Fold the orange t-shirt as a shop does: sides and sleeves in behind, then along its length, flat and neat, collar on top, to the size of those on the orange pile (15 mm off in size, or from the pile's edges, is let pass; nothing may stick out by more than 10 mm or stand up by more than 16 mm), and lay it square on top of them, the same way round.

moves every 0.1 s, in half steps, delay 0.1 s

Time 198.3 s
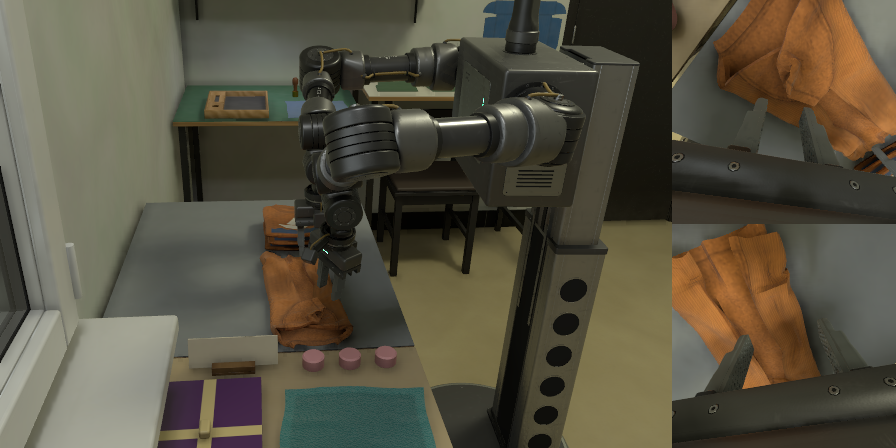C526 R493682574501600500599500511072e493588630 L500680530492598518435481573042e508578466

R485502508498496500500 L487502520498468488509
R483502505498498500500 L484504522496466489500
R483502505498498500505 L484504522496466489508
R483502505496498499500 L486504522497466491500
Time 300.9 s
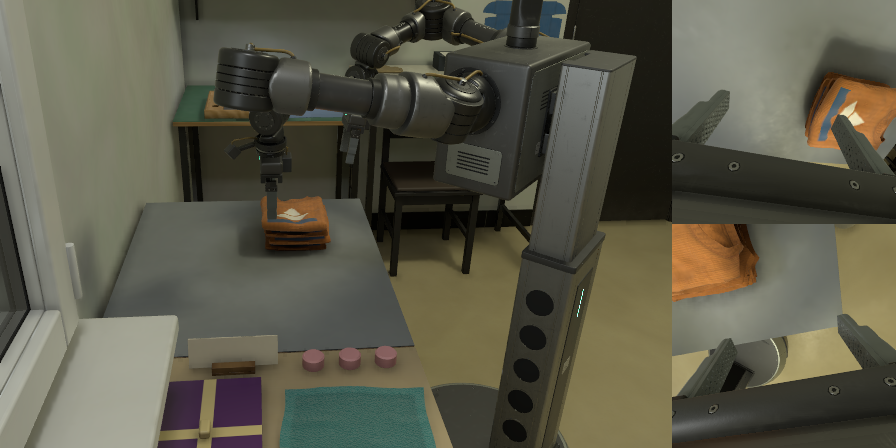C526 R512655669484598493489505599108e570565706 L467652575499599513490487599110e464567507

L499500494
hold
hold
hold
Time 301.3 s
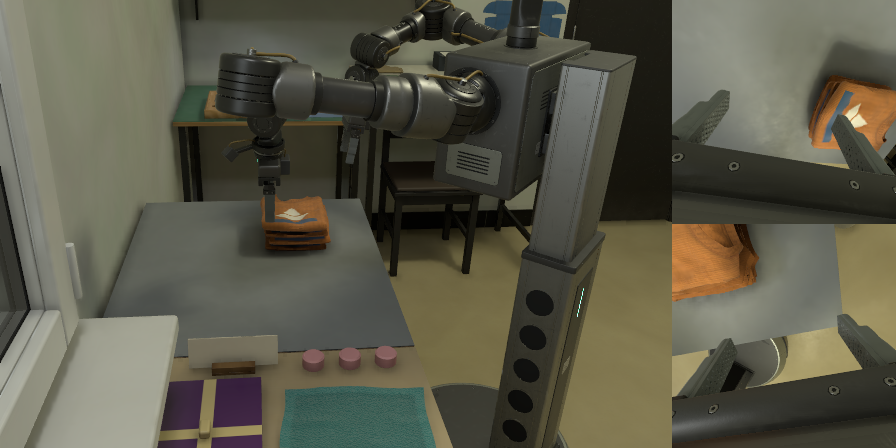C526 R512655669484598493489505599108e570565706 L466652574498599514490486599110e464567506

hold
hold
hold
hold
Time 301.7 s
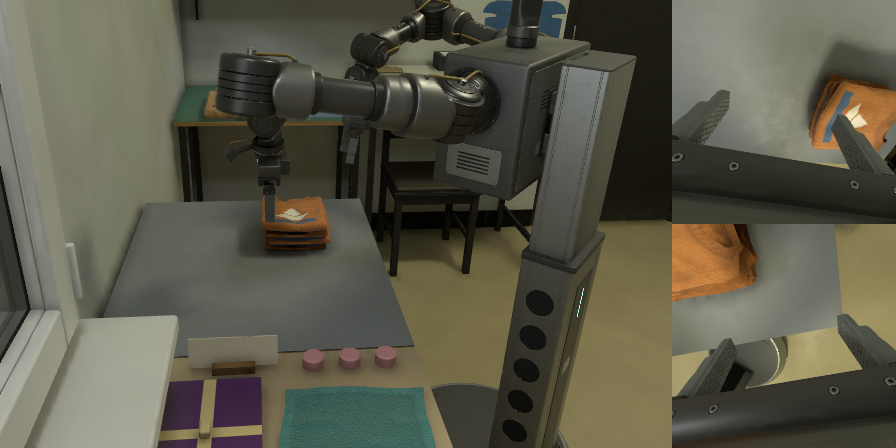C526 R512655669484598493489505599108e570565706 L466652574498599514490486599110e464567506

hold
hold
hold
hold
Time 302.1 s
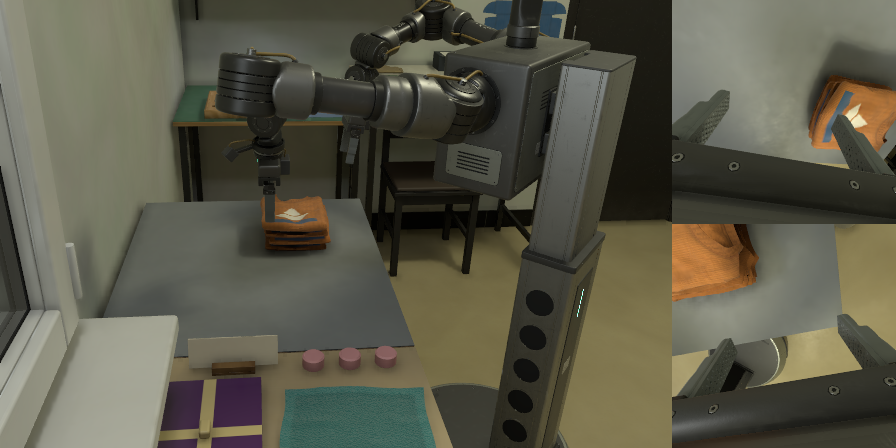C526 R512655669484598493489505599108e570565706 L466652574498599514490486599110e464567506

done
